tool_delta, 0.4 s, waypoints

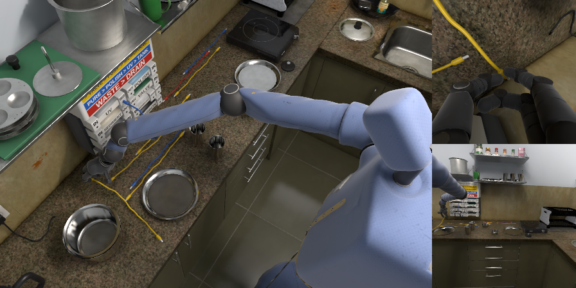R -534 1407 769, -57 82 6, -74 -48 -47, 0, tips 0 -13 171, 15 7 175, -15 -26 119. Base. Camera 1502, 0 83 55, 100 0 0

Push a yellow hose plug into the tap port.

R496520400498502504500t500511494i500481490m500500500 B500500500
